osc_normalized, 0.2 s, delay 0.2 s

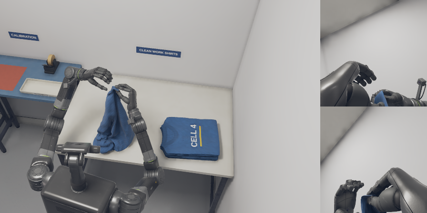R 540 29 1281, 21 95 23, 67 -31 67, 0, tips 15 40 125, 22 51 126, 5 51 126, -13 47 122, -28 49 110. L 525 79 1300, -13 -93 -35, 5 35 -94, 51, tips 15 -14 124, 21 -80 125, 4 -80 125, -12 -80 122, -27 -82 109. Base. Camera -467 -479 2444, 63 17 -76, 31 -95 4

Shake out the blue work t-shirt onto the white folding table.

[-0.001, 0.002, 0.001, 0.000, 0.000, 0.000, 1.00, 0.000, 0.000, 0.000, 0.000, 0.000, 0.000, 0.000, 0.000, 0.000, 0.000, 0.000, 0.000, 0.000, 0.000, 0.000, 0.012, 0.085, 0.019, 0.095, -0.006, 0.043, -0.20, 0.000, 0.009, 0.000, 0.000, -0.007, 0.000, 0.000, -0.007, 0.003, 0.000, 0.000, 0.000, 0.000, -0.007, 0.000, 0.000, 0.000, 0.000]
